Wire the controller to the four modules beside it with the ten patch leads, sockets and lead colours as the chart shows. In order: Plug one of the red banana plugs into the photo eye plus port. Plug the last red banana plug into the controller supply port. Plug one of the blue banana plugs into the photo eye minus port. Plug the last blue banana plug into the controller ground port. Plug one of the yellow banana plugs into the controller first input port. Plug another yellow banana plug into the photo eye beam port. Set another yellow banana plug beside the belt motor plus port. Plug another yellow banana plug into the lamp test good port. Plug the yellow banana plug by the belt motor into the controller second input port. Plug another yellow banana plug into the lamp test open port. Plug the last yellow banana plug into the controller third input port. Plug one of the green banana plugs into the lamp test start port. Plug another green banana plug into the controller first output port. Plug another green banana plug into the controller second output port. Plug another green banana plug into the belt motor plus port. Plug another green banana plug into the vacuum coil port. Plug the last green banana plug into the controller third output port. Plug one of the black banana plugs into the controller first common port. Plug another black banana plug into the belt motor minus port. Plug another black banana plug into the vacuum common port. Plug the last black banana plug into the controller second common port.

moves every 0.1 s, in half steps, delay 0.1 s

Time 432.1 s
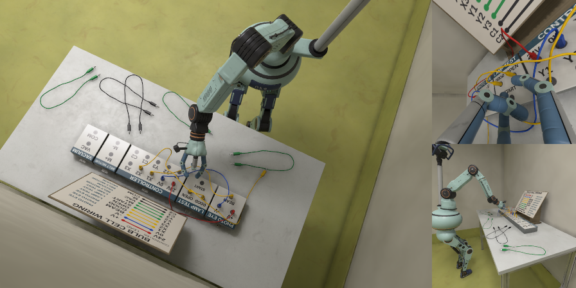C572 R512849326492550414491586551033t500528603i520512647m480511646e553744408

R524498510503470525500
R526500505502470524500
R524502504502470524500
R525504503500470523500
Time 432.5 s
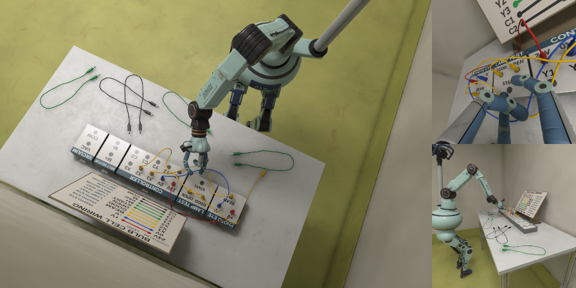C572 R517849328500551414467581548033t500528603i520512647m480511646e553743409

R525502503500470523500
R524502501499470524500
R524502501497470523500
R524504501497468523500
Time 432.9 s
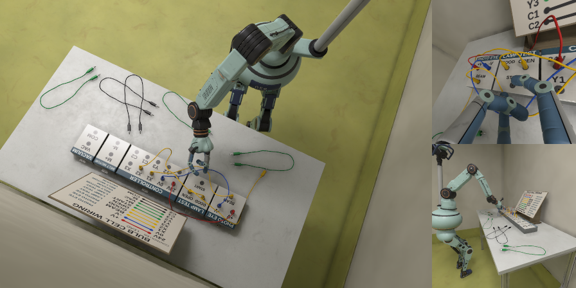C572 R522850329510552415443572538033t500528603i520512647m480511646e553743409

R521504501496468524500
R521504501495470523500
R521502501495470523500
R521504501495470523500
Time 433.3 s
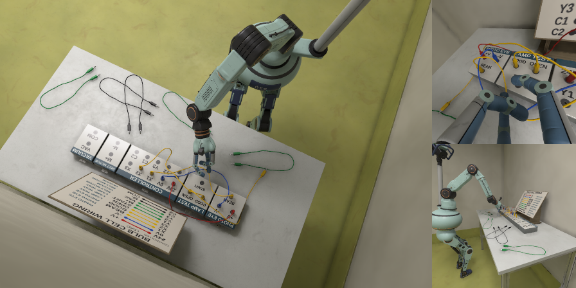C572 R528850329520552417423561520033t500528603i520512647m480511646e552744408

R521504501495470520500
R520504500493468521500
R520502500493468521500
R521502498493470521500
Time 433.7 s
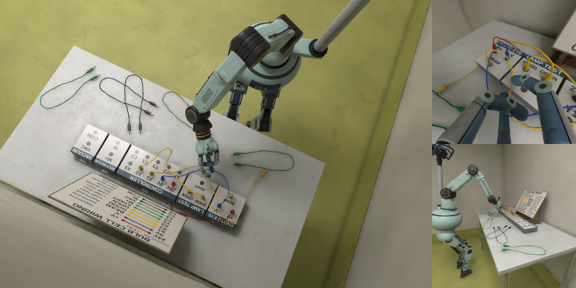C572 R533851329529553421412547499033t500528603i520512647m480511646e552745407

R521502498490470521500
R520504500490468521500
R518504501492468520500
R520504500490470519500
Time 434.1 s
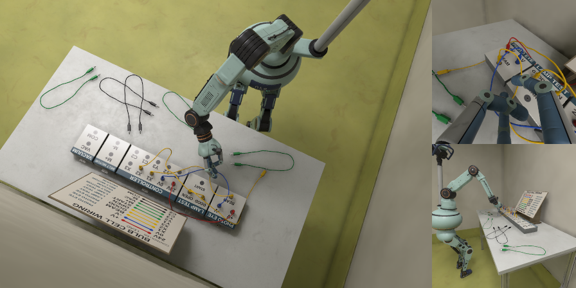C572 R538852329538554425408530475033t500528603i520512647m480511646e552746406

R520504500489470520500
R518504498489468520500
R518502498489468520500
R518502498487468519500
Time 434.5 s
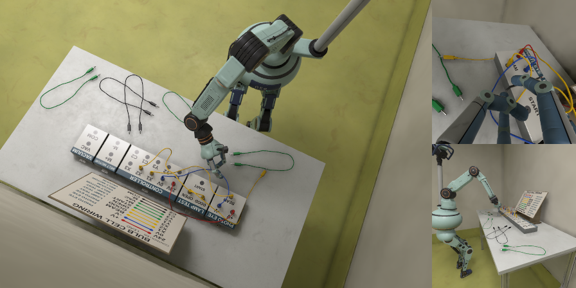C572 R543853329548555432415511449033t500528603i520512647m480511646e552748404

R520502500487468519500
R517504500489470517500
R517504500489470517500
R518504498487468516500
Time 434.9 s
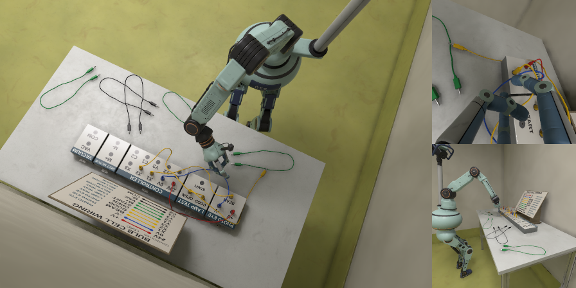C572 R547853329555556438427496432033t500528603i520512647m480511646e552750403

R518502498486468517500
R518502498486468517500
R518502498489470514500
R511502500492482509500
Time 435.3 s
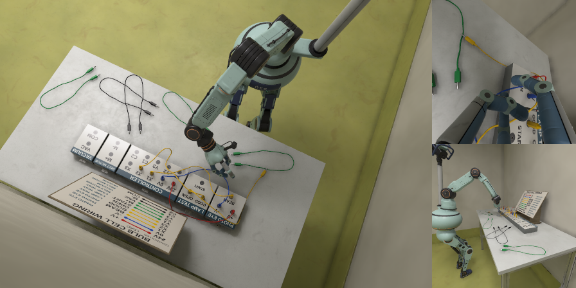C572 R551854329561558446447480418033t500528603i520512647m480511646e553751401

hold
hold
hold
R507502498494486506500
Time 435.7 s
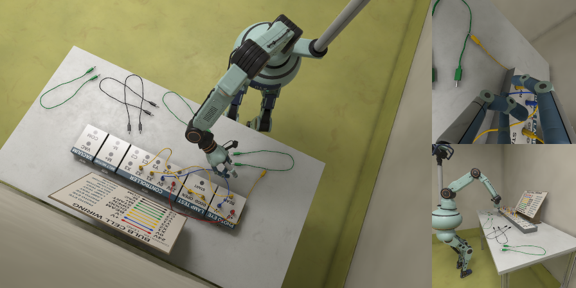C572 R552854329563559449454475415033t500528603i520512647m480511646e553752401

R516504498487472513500
R518504498486468514500
R518502498486468514500
R518502498486468514500
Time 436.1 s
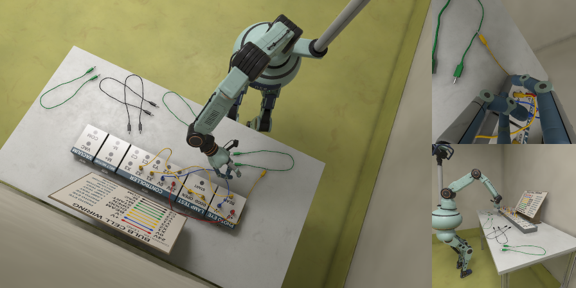C572 R556855329567560457474464410033t500528603i520512647m480511646e554753399

R518502498486466514500
R518504498485466513500
R518504498485466513500
R518502498486466511500
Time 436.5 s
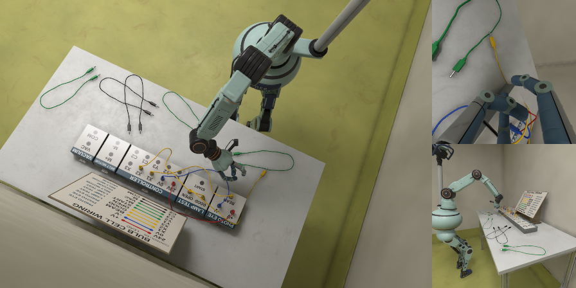C572 R560856329570563467502452412033t500528603i520512647m480511646e555754397

R520502497486468511500
R518504498485468510500
R518504498485466510500
R520504500486466509500
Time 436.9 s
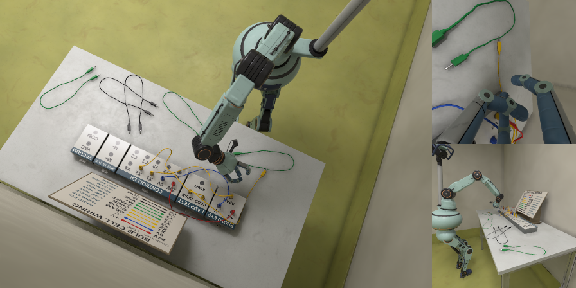C572 R564857329571566478528444422033t500528603i520512647m480511646e558756394

R520502497486466509500
R520502497486466509500
R518504498486466509500
R520504500486464509500
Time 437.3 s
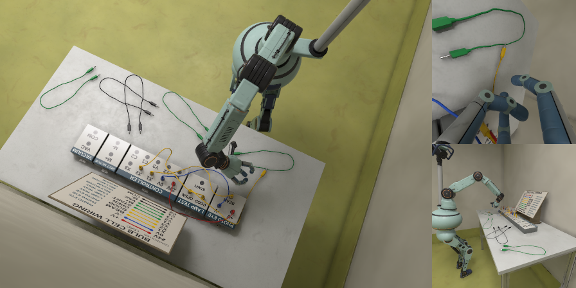C572 R569857329571570489550439439033t500528603i520512647m480511646e560758392

R521504498487464507500
R521504498487466507500
R520504497486466506500
R520502497486464506500
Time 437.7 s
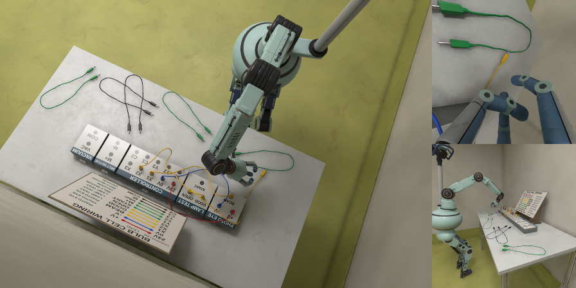C572 R573858329568573500568437461033t500528603i520512647m480511646e564759389

R521502498487464504500
R521504498487464504500
R523504497489464506500
R523504500490464504500
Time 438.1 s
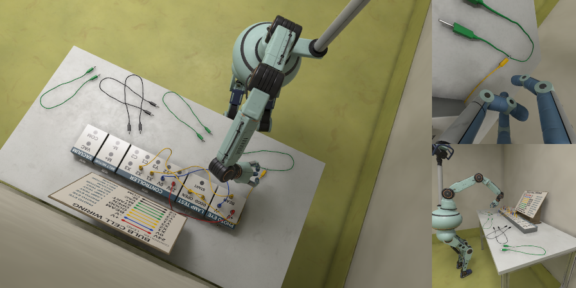C572 R578859329564576511577437488033t500528603i520512647m480511646e567761386

R523504500489464503500
R521506498489462503500
R523506497490462502500
R524506498490464502500
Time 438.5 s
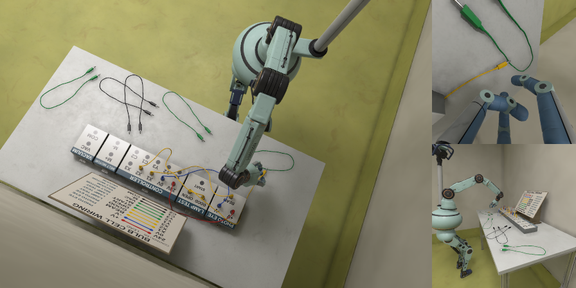C572 R582860329557579522578440515033t500528603i520512647m480511646e572763383

R524504498490464502500
R524506498492462500500
R524508498493462502500
R521510498493464502500
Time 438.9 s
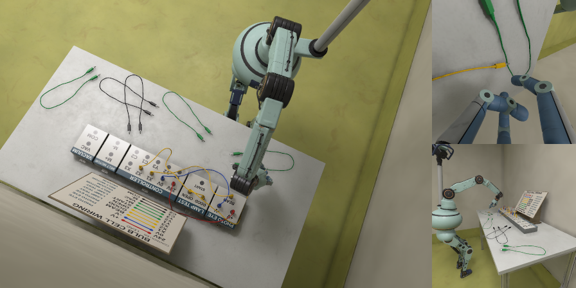C572 R587862329549581531571442541033t500528603i520512647m480511646e577765381

R518516498494466500500
R511530500499476499500
R504540499501488499500
R500526500500496500500
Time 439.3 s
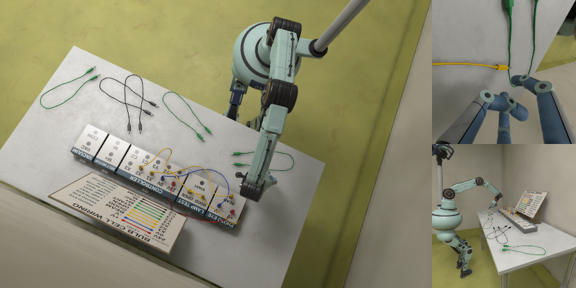C572 R591867329541582539560443557033t500528603i520512647m480511646e581770377

R499508501
R500500503500500500500
R500500500
hold
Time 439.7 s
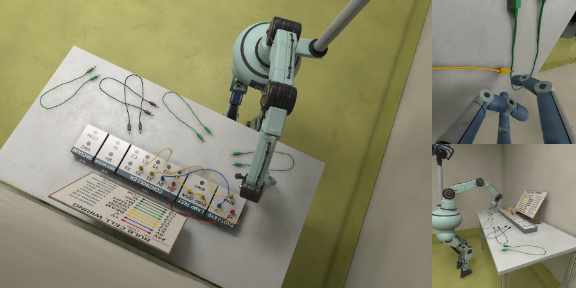C572 R590869329541582539559443557033t500528603i520512647m480511646e581772377

R501502501500498500500
R500512511500488500500
R500524520500480500500
R502532516500480500500
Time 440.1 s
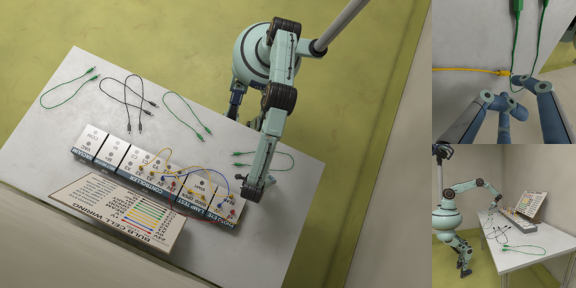C572 R590871331538582542556443561033t500528603i520512647m480511646e582773376

R502534507500484500500
R501530501
R500524500
R500512500
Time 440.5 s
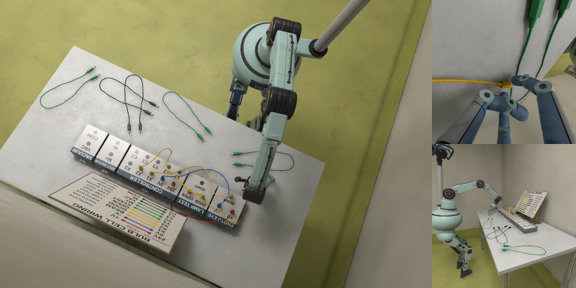C572 R591878332535582545550443565033t500528603i520512647m480511646e583777375

R500504500
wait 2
Ri493496500m506496501
Ri487492494m513492494
Ri487492493m513492493
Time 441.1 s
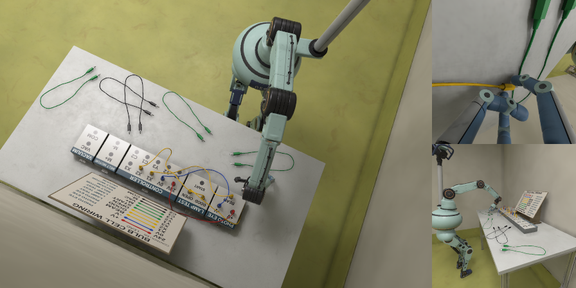C572 R591879332534582545550443566032t500528603i518511647m481511647e583778374

Ri487492493m513492493
Ri487494492m513494492
Ri486496492m514496492
hold
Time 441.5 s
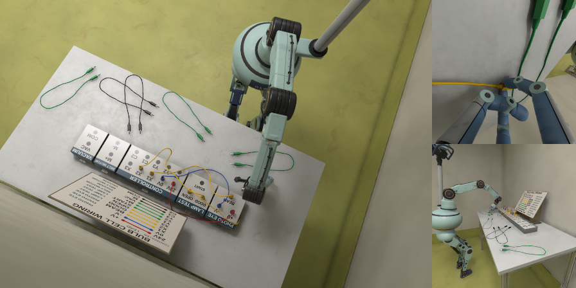C572 R591878332535582545550443566018t500528603i511503643m489504643e583778374

Rt500500497
hold
hold
hold
hold
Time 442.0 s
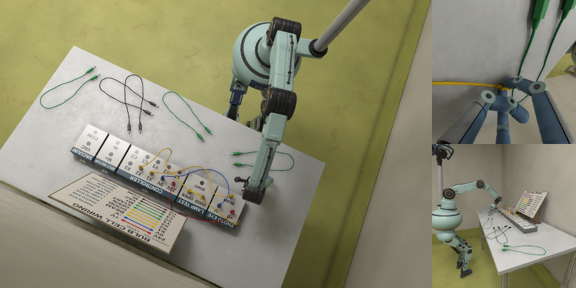C572 R591878332535582545550443566018t500528600i511503643m489503643e583778374

R500488500
R501472499
R500458500
R500450500
